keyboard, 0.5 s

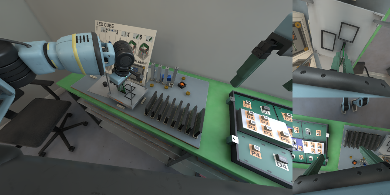R 272 153 168, 0 100 0, -99 0 10, 110. L -139 375 378, -27 95 15, -48 0 -88, 11. Base. Head 6 51. Camera 1259, 0 77 63, 100 0 0

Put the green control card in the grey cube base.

L> a3 f13 x11
